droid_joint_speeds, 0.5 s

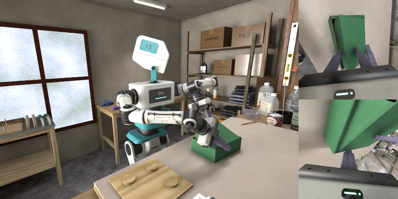R joints 85 26 -82 62 113 -53 19, 663 -15 103, 28 70 -66, -25 71 65, 0. L joints 105 15 -92 93 80 -86 -14, 536 12 141, 43 -2 -90, 90 -3 43, 56. Torso joints 355. Base. Camera 1022 -702 502, -80 55 -22, 57 82 -3

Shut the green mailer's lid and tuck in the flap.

[0.00, 0.00, 0.00, 0.00, 0.00, 0.00, 0.00, 1.00, -0.04, -0.04, 0.06, -0.22, 0.23, -0.10, -0.22, 0.43, 0.000, 0.000, 0.000, 0.000]
